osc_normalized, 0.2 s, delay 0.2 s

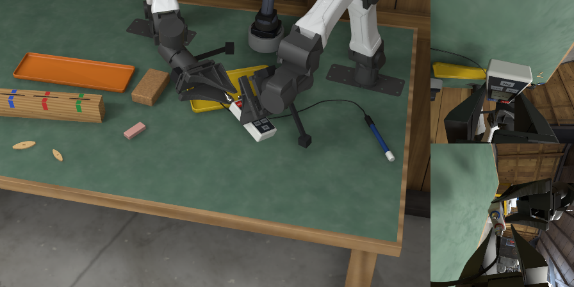R 386 50 144, 48 84 -24, -9 32 94, 34. L 413 116 116, -13 -72 -69, 87 -42 28, 55. Camera 1505 527 1250, -63 -29 -72, -39 92 -4

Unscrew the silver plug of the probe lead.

[0.018, -0.003, -0.016, 0.206, 0.380, -0.114, 0.37, 0.000, 0.000, 0.000, 0.000, 0.000, 0.000, -0.18]
